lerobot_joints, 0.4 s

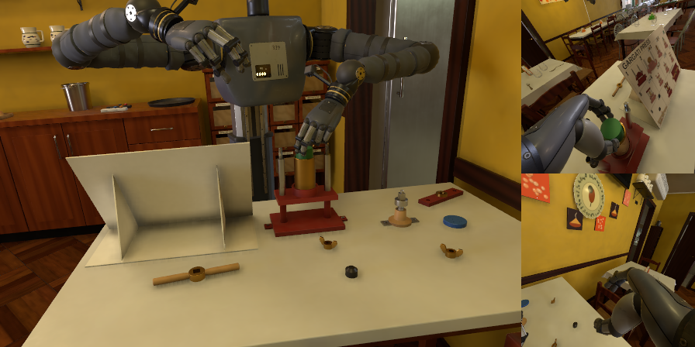R joints 107 81 -95 117 -83 36 -147, 526 -248 435, 21 54 -81, 93 15 34, 59, tips 15 10 124, 24 84 125, 6 84 125, -10 40 66, -22 39 60. L joints 77 37 -91 117 73 -44 39, 410 -34 221, -28 -24 -93, -63 77 -1, 37, tips 14 -20 124, 24 -72 125, 6 -72 125, -10 -43 56, -22 -41 51. Torso joints 739. Camera 1201 -457 465, -89 33 -33, 37 93 -6
{"right_j1.pos": 107.0, "right_j2.pos": 81.4, "right_j3.pos": -94.8, "right_j4.pos": 117.4, "right_j5.pos": -83.0, "right_j6.pos": 36.0, "right_j7.pos": -147.1, "right_grip.pos": 62, "right_thumb_x.pos": 14.7, "right_thumb_y.pos": 9.5, "right_thumb_z.pos": 124.3, "right_index_x.pos": 23.9, "right_index_y.pos": 83.7, "right_index_z.pos": 125.5, "right_middle_x.pos": 6.0, "right_middle_y.pos": 84.3, "right_middle_z.pos": 125.3, "right_ring_x.pos": -9.9, "right_ring_y.pos": 40.5, "right_ring_z.pos": 65.8, "right_little_x.pos": -21.5, "right_little_y.pos": 38.9, "right_little_z.pos": 59.6, "left_j1.pos": 77.1, "left_j2.pos": 36.5, "left_j3.pos": -91.2, "left_j4.pos": 116.9, "left_j5.pos": 72.6, "left_j6.pos": -44.2, "left_j7.pos": 39.3, "left_grip.pos": 38, "left_thumb_x.pos": 13.6, "left_thumb_y.pos": -20.4, "left_thumb_z.pos": 124.2, "left_index_x.pos": 23.9, "left_index_y.pos": -72.1, "left_index_z.pos": 125.2, "left_middle_x.pos": 5.5, "left_middle_y.pos": -72.1, "left_middle_z.pos": 125.1, "left_ring_x.pos": -10.3, "left_ring_y.pos": -42.7, "left_ring_z.pos": 55.7, "left_little_x.pos": -21.8, "left_little_y.pos": -41.4, "left_little_z.pos": 50.7, "t1.pos": 739.1}

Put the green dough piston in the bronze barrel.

{"right_j1.pos": 107.0, "right_j2.pos": 81.4, "right_j3.pos": -94.8, "right_j4.pos": 117.4, "right_j5.pos": -83.0, "right_j6.pos": 36.0, "right_j7.pos": -147.1, "right_grip.pos": 62, "right_thumb_x.pos": 14.7, "right_thumb_y.pos": 9.4, "right_thumb_z.pos": 124.3, "right_index_x.pos": 24.0, "right_index_y.pos": 84.0, "right_index_z.pos": 125.5, "right_middle_x.pos": 6.0, "right_middle_y.pos": 84.4, "right_middle_z.pos": 125.3, "right_ring_x.pos": -9.9, "right_ring_y.pos": 40.5, "right_ring_z.pos": 65.7, "right_little_x.pos": -21.2, "right_little_y.pos": 39.0, "right_little_z.pos": 59.1, "left_j1.pos": 77.1, "left_j2.pos": 36.5, "left_j3.pos": -91.2, "left_j4.pos": 116.9, "left_j5.pos": 72.3, "left_j6.pos": -44.2, "left_j7.pos": 39.4, "left_grip.pos": 44, "left_thumb_x.pos": 13.5, "left_thumb_y.pos": -17.2, "left_thumb_z.pos": 124.2, "left_index_x.pos": 23.8, "left_index_y.pos": -75.7, "left_index_z.pos": 125.1, "left_middle_x.pos": 5.4, "left_middle_y.pos": -75.6, "left_middle_z.pos": 125.3, "left_ring_x.pos": -10.7, "left_ring_y.pos": -42.2, "left_ring_z.pos": 56.1, "left_little_x.pos": -21.4, "left_little_y.pos": -41.4, "left_little_z.pos": 50.8, "t1.pos": 739.1}
